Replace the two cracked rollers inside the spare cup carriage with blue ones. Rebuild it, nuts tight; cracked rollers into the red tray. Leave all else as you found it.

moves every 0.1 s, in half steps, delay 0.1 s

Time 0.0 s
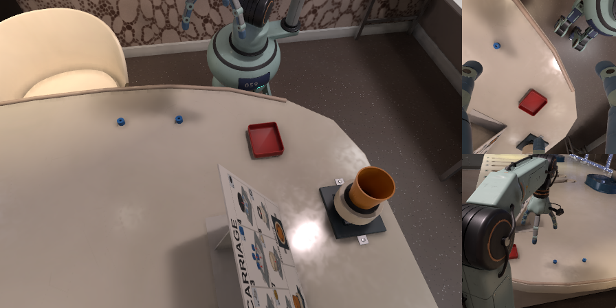C557 R493607419500600500596500528142t500418647i571541647m429541647e529558497

hold
B503502500
B510508500
B519515500
B527522500
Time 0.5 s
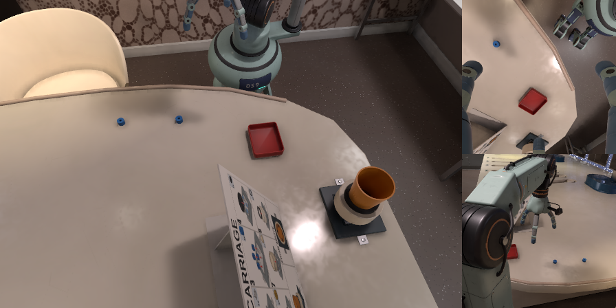C557 R496607417500600500596500528142t500418647i571541647m429541647e533558494

B534527500
B539531500
B541532500
B539531501
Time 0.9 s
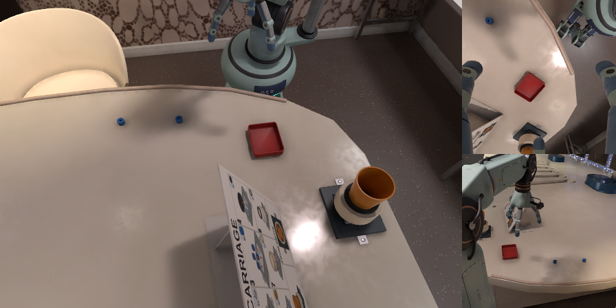C557 R512607406500600500596500528142t500418647i571541647m429541647e546558485

B536529501
B532526500
B526520500
B517513500
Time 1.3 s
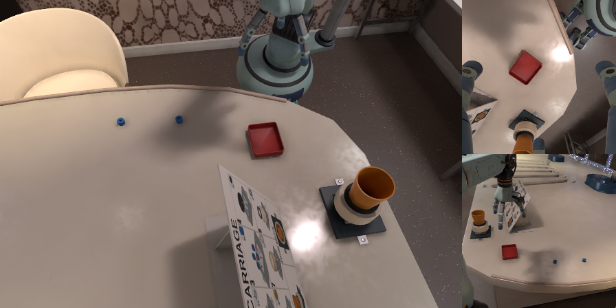C557 R530607393500600500596500528142t500418647i571541647m429541647e566558471

B507506500
hold
hold
hold
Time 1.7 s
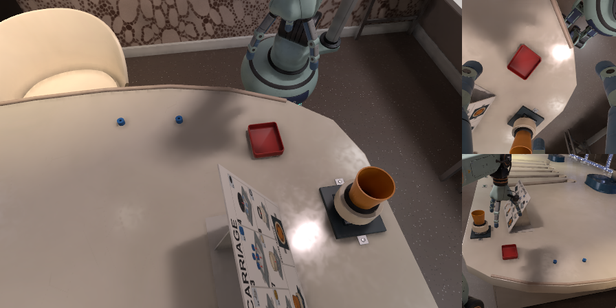C557 R531607393500600500596500528142t500418647i571541647m429541647e568558470

hold
hold
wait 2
R500502500
Re501490502
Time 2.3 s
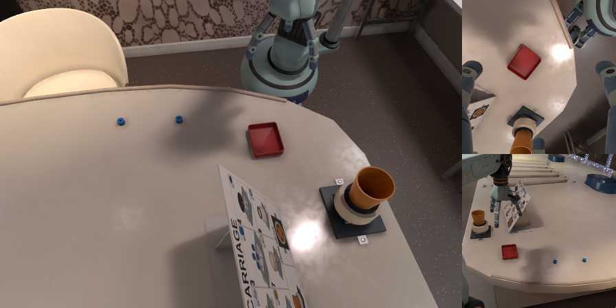C557 R531607392500600500596500528142t500418647i571541647m429541647e568558470

Re501480502
Re500472504
Re500466504
R500502500e500462504
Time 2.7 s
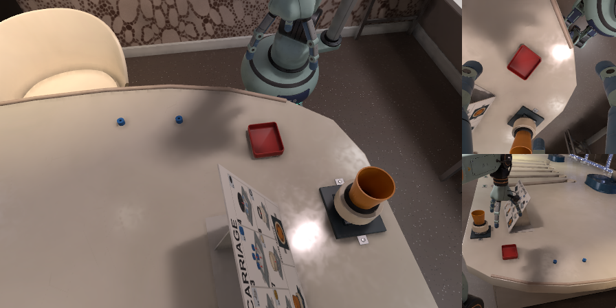C557 R531608392500600500596500528142t500418647i571541647m429541647e568553471

Re499458503
Re499456503
Re498456501
Re498460501
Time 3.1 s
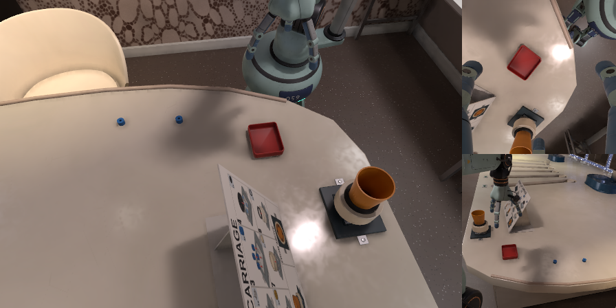C557 R531608392500600500596500528142t500418647i571541647m429541647e567543471

R500498500e498466501
Re497474499
R500498500
Re500492500
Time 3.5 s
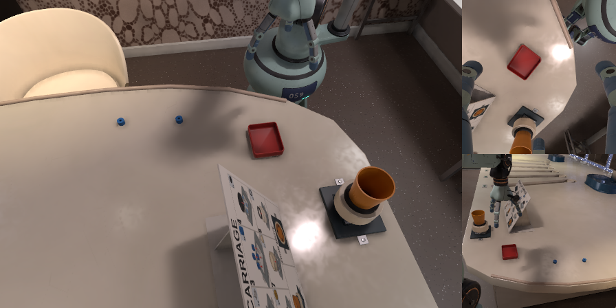C557 R531607392500600500596500528142t500418647i571541647m429541647e567538471

hold
hold
hold
hold
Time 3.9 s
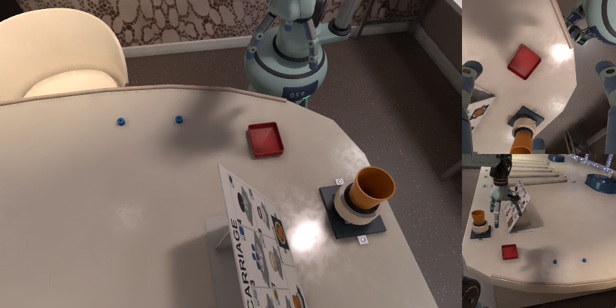C557 R531608392500600500596500528142t500418647i571541647m429541647e567537471

R508484488500504500500
R520470473500510500500t500505500i495497500m505497500
R536476448500516500500t500512500i490494500m510494500
R552488427499520498500i490494500m510494500
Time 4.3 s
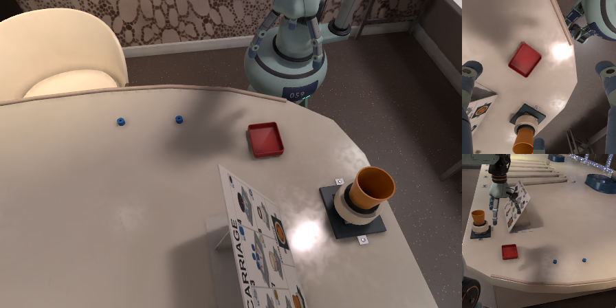C557 R534604388500600500597500523141t500421647i568539647m432539647e565537468

R559500416499520498500t500506501i497498501m503498501
R561508416499522498500t500514503i480489503m520489503
R561512416497524499500t500499499i498499499m502499499
R561514416497522499500t500498498
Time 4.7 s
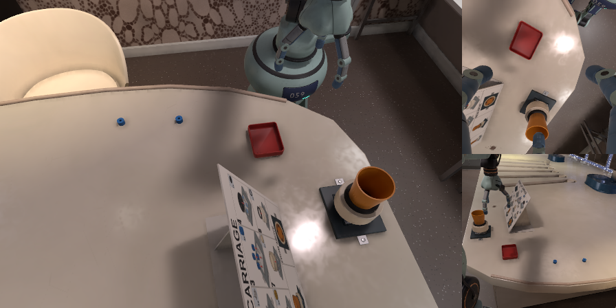C557 R547604370500600501600500507109t500436649i553531649m447531649e563540453

R562518415499522498500t500499499i500500499m500500499
R561522416499524498500t500500499i504502499m496502499
R560526414497524499500
R559526416497522499500
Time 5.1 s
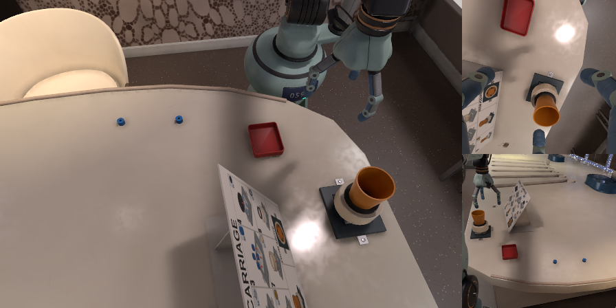C557 R560608351500600501599500489114t500433647i556532647m444532647e564546435

R559530418499522498500
R557536419499522498500
R554542422497522499500
R551546430498522501500
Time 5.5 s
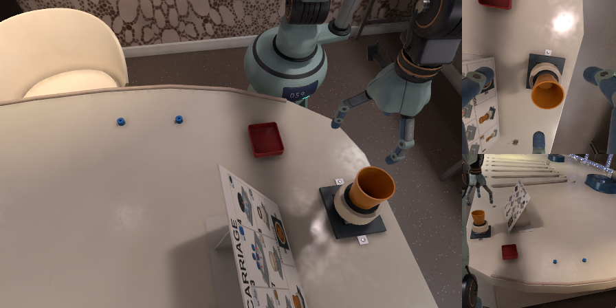C557 R572615333500600501596500472119t500432646i559534647m441534647e568558417

R536546448498518501500
R522544466497514499500
R510526486
hold
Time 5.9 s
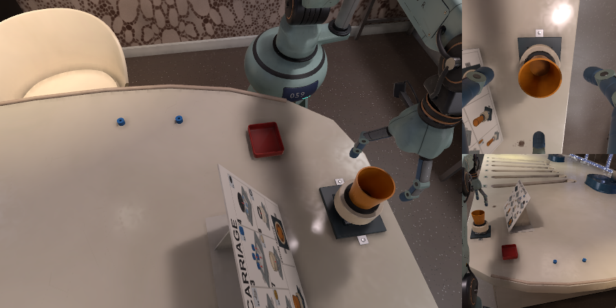C557 R580625323500600500592500460119t500432646i559534647m441534647e571566409

hold
hold
hold
hold
R498522501t500507501i496498500m504498500
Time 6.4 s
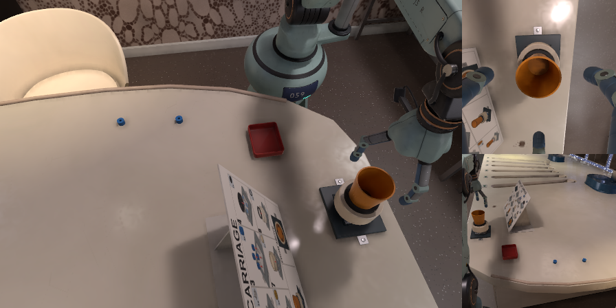C557 R580625323500600500592500461119t500432646i559534647m441534647e571565409

R498548501
R498562501t500506500i496498500m504498500
R500562500t500499500i499499500m501499500
R500558500t500502500i494497501m506497501
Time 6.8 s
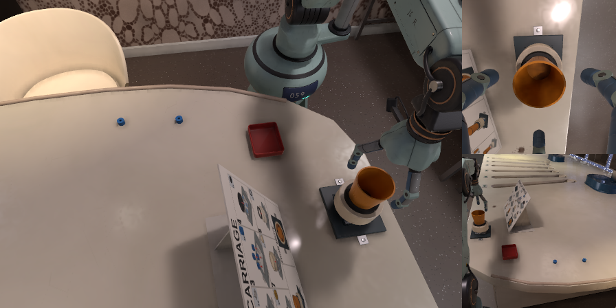C557 R579636323500600500592500461109t500439647i555532647m445532647e571566409

R500548500t500497500i499499500m501499500
R500536500t500502500i494497500m506497500
R500526500t500499500i501501500m499501500
R500514500t500504500i496498500m504498500
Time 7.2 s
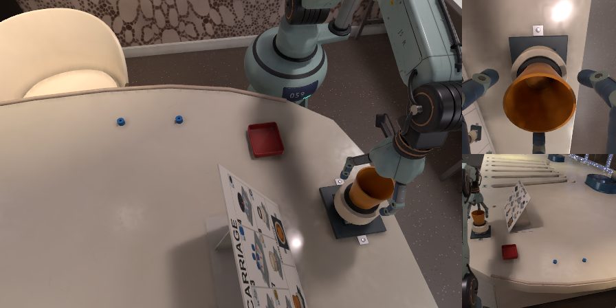C557 R579645323500600500592500461103t500438647i551529647m449529647e571567408

Rt500501500i502501500m498501500
R500500500
Rt500504500i497498500m503498500
Rt500505500i497498500m503498500
Rt500505500
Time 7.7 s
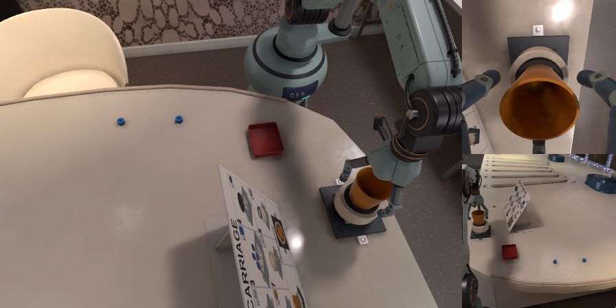C557 R579646323500600500592500461100t500442647i550529647m450529647e571567408

Rt500503500i496498500m504498500
hold
Rt500502500i497498500m503498500
Rt500502500i496498500m504498500
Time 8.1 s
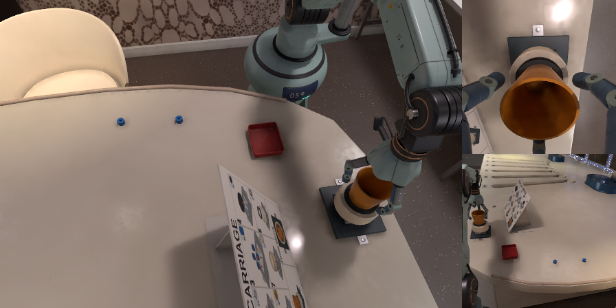C557 R579646323500600500592500461090t500446647i546526647m454526647e571567408

Rt500502500i496498500m504498500
Rt500503500i496498500m504498500
Rt500503500i496498500m504498500
Rt500504500i496497500m504497500
Rt500505500i496497500m504497500
